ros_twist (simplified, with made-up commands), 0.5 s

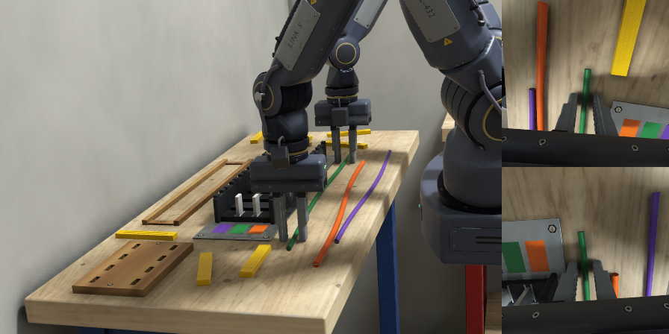R 358 -214 13, 0 -1 -100, -100 -2 0, 20. L 353 254 13, 0 0 -100, 100 6 0, 20. Base. Camera 42 1360 421, 31 -92 -25, -95 -30 -8

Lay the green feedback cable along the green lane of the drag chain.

right_twist: {linear: {x: 0.001, y: 0.001, z: -0.002}, angular: {x: 0.00, y: 0.00, z: 0.00}}
right_gripper: {position: 0.000}
left_twist: {linear: {x: 0.001, y: -0.001, z: -0.001}, angular: {x: 0.00, y: 0.00, z: 0.00}}
left_gripper: {position: 0.000}
cmd_vel: {linear: {x: 0.000, y: 0.000}, angular: {z: 0.000}}
